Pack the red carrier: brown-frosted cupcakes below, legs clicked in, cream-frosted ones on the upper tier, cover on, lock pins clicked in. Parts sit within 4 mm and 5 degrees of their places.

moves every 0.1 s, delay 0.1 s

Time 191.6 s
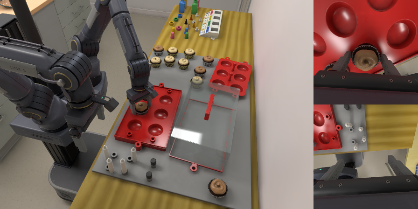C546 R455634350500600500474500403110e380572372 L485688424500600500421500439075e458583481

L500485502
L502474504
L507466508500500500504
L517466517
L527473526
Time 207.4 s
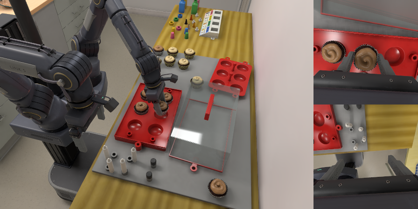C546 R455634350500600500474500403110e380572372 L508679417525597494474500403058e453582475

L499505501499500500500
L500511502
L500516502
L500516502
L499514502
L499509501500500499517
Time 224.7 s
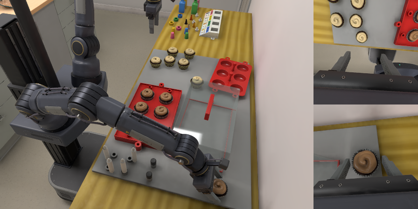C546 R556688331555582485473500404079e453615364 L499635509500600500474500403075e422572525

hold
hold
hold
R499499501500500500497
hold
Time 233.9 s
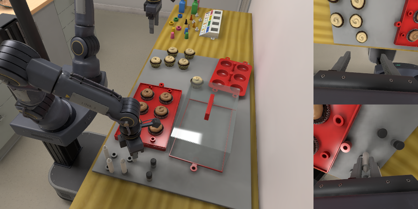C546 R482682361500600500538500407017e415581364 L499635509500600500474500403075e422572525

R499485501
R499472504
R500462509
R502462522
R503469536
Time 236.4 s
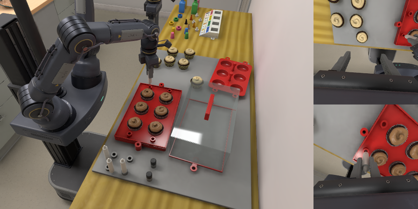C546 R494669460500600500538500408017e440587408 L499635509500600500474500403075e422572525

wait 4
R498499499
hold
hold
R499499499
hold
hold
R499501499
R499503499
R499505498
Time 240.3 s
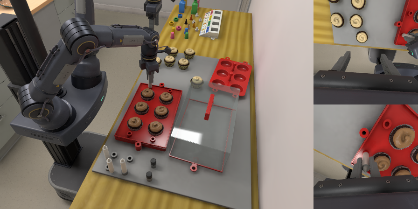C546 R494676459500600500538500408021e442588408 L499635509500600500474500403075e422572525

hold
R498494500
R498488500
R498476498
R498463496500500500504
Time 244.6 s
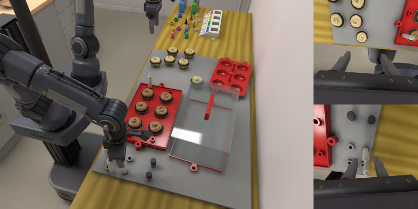C546 R473672349500600500500500400040e405577366 L499635509500600500474500403075e422572525

R499522500
R499515500
R499509500
R499504500
R499501500500500499500
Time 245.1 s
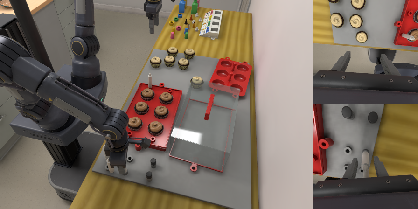C546 R473681349500600500499500400040e409579364 L499635509500600500474500403075e422572525

hold
R499499501500500500460
hold
R500499500
hold
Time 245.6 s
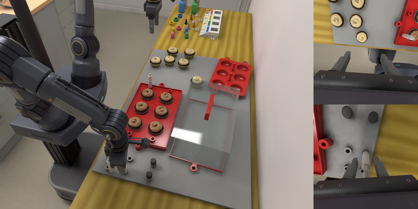C546 R473681349500600500499500400035e409579364 L499635509500600500474500403075e422572525

hold
hold
R499498500
R499493500
R499487501
R500480502
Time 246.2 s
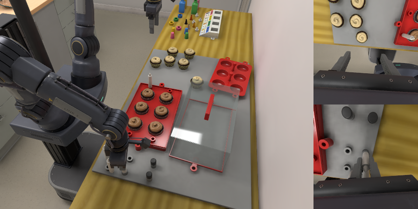C546 R473680349500600500499500400017e409579364 L499635509500600500474500403075e422572525

R502476505
R510479514
R519486525
R526493535
R531496540
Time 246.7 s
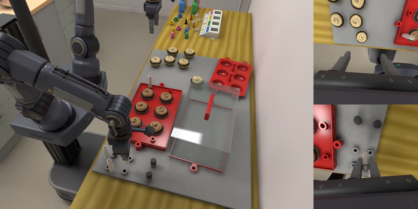C546 R477671355500600500499500400017e408577367 L499635509500600500474500403075e422572525

R532498542
R531499541
R528499536
R522499529
R515499520500499499500
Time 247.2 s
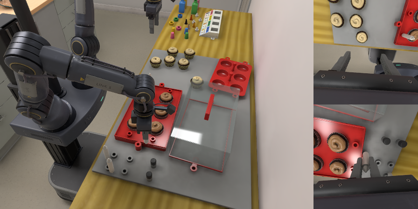C546 R494670375500600500499500400017e422580372 L499635509500600500474500403075e422572525

R509499513
R503500505
hold
hold
R499499500
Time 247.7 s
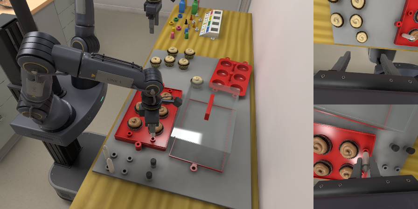C546 R499670381500600500500500400017e426582374 L499635509500600500474500403075e422572525

hold
R499501500
R499503500
R499505500
R499505500
R498504500
R498504500
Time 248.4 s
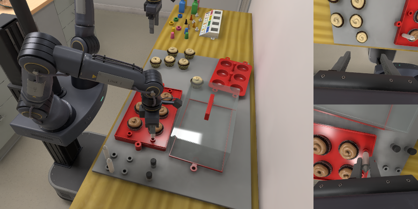C546 R499672381500600500500500400017e427582374 L499635509500600500474500403075e422572525

R499504500
R499504500
R499504500
R499504499
R499504499
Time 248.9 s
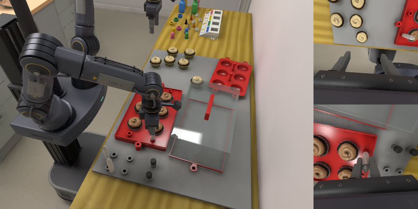C546 R499674382500600500500500400017e427583374 L499635509500600500474500403075e422572525

R499504500
R499505500
R499505500
R499507500
R499509500
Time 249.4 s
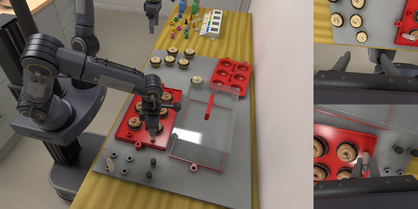C546 R499676381501600500500500400017e428583374 L499635509500600500474500403075e422572525

R499511500
R499513500
R499515500
R500500499
R499500499
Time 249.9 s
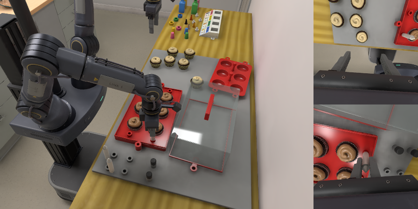C546 R499676382501600500500500400017e429583374 L498635509500600500474500403075e422572525

hold
R498500500
hold
hold
R498500500500500501520
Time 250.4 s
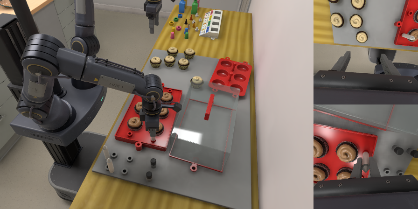C546 R499676381501600500500500400017e428583374 L499635509500600500474500403075e422572525

hold
hold
hold
R499499500
R499495500
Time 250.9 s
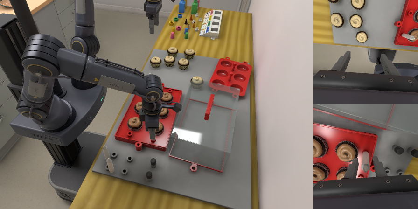C546 R499676381500600500500500400037e428583374 L499635509500600500474500403075e422572525

R499490500
R498478500
R497466499500500500504
R491459496
R483460493
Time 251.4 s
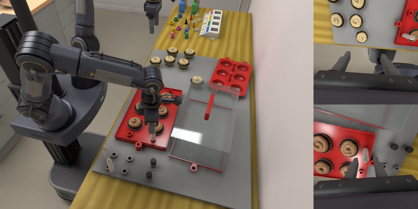C546 R498666381500600500500500400037e425581375 L499635509500600500474500403075e422572525

R471471488
R461487483
R455502479500501500500
R454512479
R454516479
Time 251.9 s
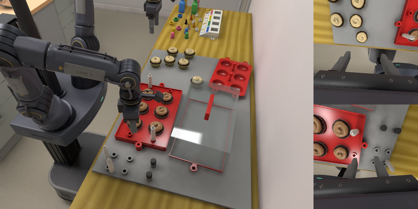C546 R480658373500600500500500400041e408575372 L499635509500600500474500403075e422572525

R454517479
R458515482
R463513484
R474509489
R483506493
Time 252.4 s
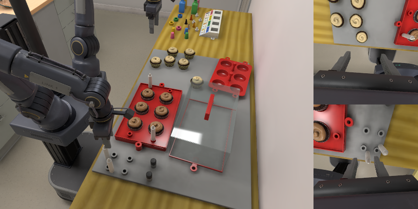C546 R459666364500600500500500400041e390573371 L499635509500600500474500403075e422572525

R490503496
hold
hold
R499500501
R499505501
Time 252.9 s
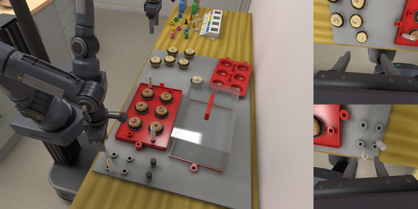C546 R456667362500600500500500400041e387573371 L499635509500600500474500403075e422572525

R498510501
R497518501
R497523502
R499524501
R499522500
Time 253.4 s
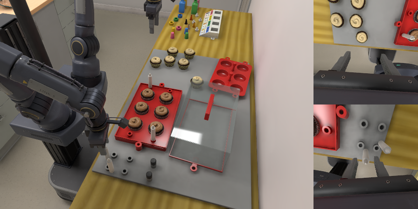C546 R455675363500600500500500400041e390573370 L499635509500600500474500403075e422572525

R499516500
R498510500
hold
R499501500
hold
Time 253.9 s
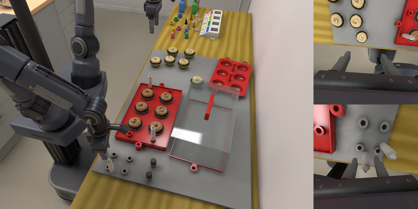C546 R455682363500600500500500400041e395574369 L499635509500600500474500403075e422572525

R500499500500500499460
hold
hold
hold
hold
hold
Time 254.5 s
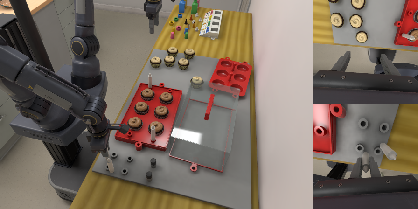C546 R456682363501600500500500400017e395574369 L499635509500600500474500403075e422572525

R499497501
R499491501
R500483502
R502476505
R509475514
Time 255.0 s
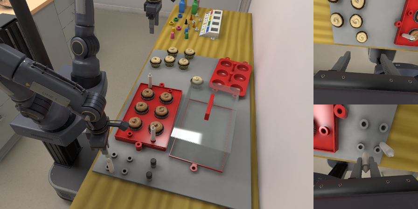C546 R456677363501600500500500400017e392573370 L499635509500600500474500403075e422572525

R519480526
R526489534500500501500
R529495539
R527498538
R522499533
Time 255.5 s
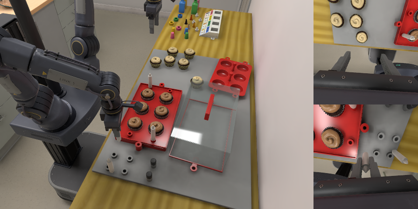C546 R468670379500600500499500400017e398573371 L499635509500600500474500403075e422572525

R516499523
R511500515
R505500508
R501499503
hold
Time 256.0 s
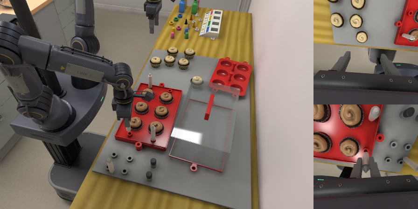C546 R474670388500600500499500400017e407574374 L499635509500600500474500403075e422572525

hold
R499500500
hold
hold
R499500499
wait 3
R499501500
R499502499
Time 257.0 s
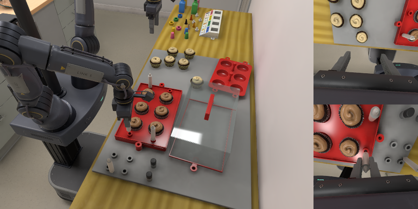C546 R475670388500600500499500400017e407574374 L499635509500600500474500403075e422572525

R499504499500500499500
R500504500
R499504500
R499504500
R499504499
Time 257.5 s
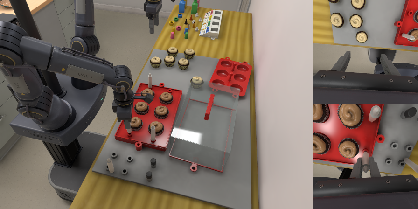C546 R475672388501600500500500400017e408575374 L499635509500600500474500403075e422572525

R499504500
R499504500
R499505500
R499505500
R499504500
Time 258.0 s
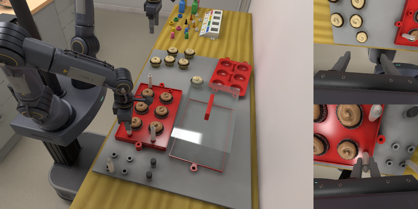C546 R475675388501600500500500400017e409575373 L499635509500600500474500403075e422572525

R499504500
R499505500
R499507500
R499509500
R499510499
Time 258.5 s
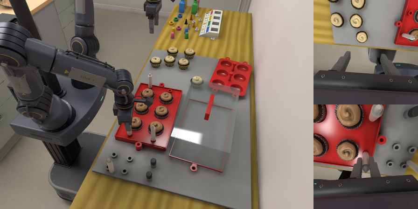C546 R475676388501600500500500400017e410575374 L499635509500600500474500403075e422572525

R499512499
R499515499
R500500499
R499499499
hold
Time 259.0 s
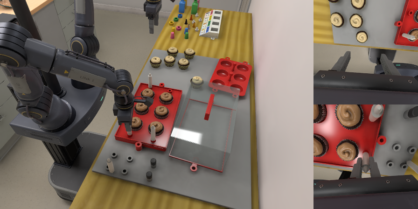C546 R475676388501600500500500400017e410575373 L499635509500600500474500403075e422572525

hold
hold
hold
R498499500500500500519
hold
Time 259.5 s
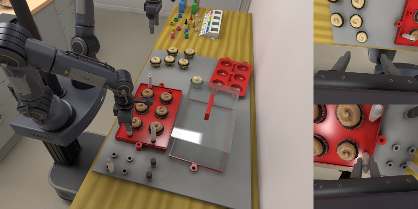C546 R475676388501600500499500400017e410575373 L499635509500600500474500403075e422572525

R498499500
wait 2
R499500500
R499499500
R499494500
R499486500
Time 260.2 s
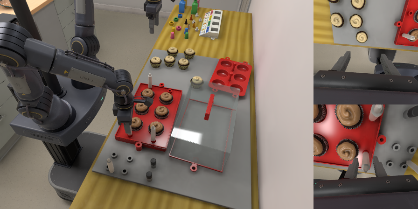C546 R475676388501600500500500400036e410575373 L499635509500600500474500403075e422572525

R499474500
R498464499
R497462495
R495467490500500501504
R492482479
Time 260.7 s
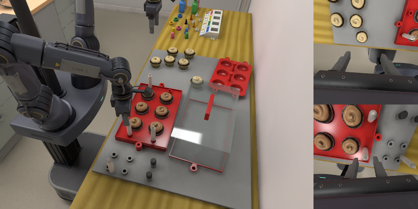C546 R474662387502600500499500400036e402573373 L499635509500600500474500403075e422572525

R488497468
R485508460
R483512455
R483514453
R483513454
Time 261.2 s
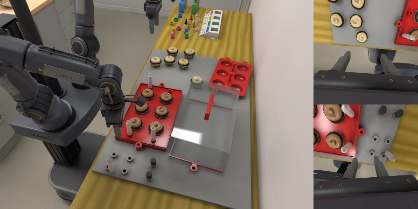C546 R469661370501600500500500400040e395573371 L499635509500600500474500403075e422572525

R485511460
R488509468
R491506477
R494503486
R497501494
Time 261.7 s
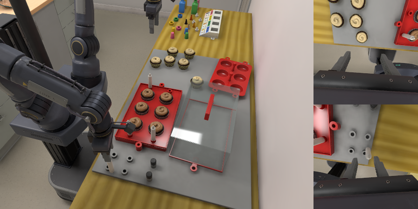C546 R462666351500600500500500400040e393574369 L499635509500600500474500403075e422572525

hold
hold
hold
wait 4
R499504501
R499510501
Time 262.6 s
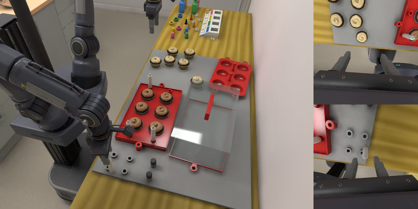C546 R461667349500600500500500400040e393574369 L499635509500600500474500403075e422572525

R499519501
R498524501
R498525501
R499521500
R499515500
